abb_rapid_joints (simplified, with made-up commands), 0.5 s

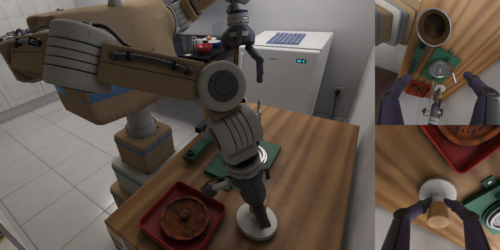R joints 102 10 -123 56 -53 23 10, 561 -174 36, 17 17 -97, -70 71 0, 17, tips 0 -16 145, 0 17 145. L joints 125 25 -97 113 -69 20 36, 381 106 206, 16 -25 -96, 85 53 0, 108, tips 0 62 146, 0 -62 147. Torso joints 453. Base. Camera 640 -469 459, -53 65 -54, 80 59 -9
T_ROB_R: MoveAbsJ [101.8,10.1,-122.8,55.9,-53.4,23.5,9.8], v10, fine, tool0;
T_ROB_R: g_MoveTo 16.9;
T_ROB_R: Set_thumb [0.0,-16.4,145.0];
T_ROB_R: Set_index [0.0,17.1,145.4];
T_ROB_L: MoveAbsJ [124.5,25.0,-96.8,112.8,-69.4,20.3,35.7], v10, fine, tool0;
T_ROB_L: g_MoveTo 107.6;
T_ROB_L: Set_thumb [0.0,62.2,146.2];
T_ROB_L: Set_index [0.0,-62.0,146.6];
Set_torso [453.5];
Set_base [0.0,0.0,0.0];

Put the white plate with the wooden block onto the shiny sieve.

T_ROB_R: MoveAbsJ [112.3,9.3,-122.0,55.2,-61.4,31.8,7.3], v200, fine, tool0;
T_ROB_R: g_MoveTo 2.2;
T_ROB_R: Set_thumb [0.0,10.4,130.7];
T_ROB_R: Set_index [0.0,-21.6,122.3];
T_ROB_L: MoveAbsJ [117.9,34.5,-101.0,125.2,-69.1,15.6,21.6], v300, fine, tool0;
T_ROB_L: g_MoveTo 108.1;
T_ROB_L: Set_thumb [0.0,62.3,146.2];
T_ROB_L: Set_index [0.0,-62.4,146.5];
Set_base [-0.1,-0.1,0.0];
